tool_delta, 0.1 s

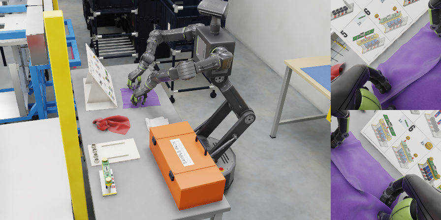R -164 1243 2133, 0 100 -1, -91 0 -42, 14, tips 15 34 123, 23 62 124, 6 63 124, -10 40 64, -22 40 56. L -123 1243 1948, 0 100 1, 100 0 7, 28, tips 15 -26 123, 23 -68 124, 6 -70 124, -10 -39 63, -21 -40 57. Base. Camera 1257, 2 55 83, 100 -3 0

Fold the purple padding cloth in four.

R499499506501500500511t500493502i501505501m500504502r500501502l500500501 L499501504499500500510t500506501i500496501m500497501r500500501l500500502 B500500500
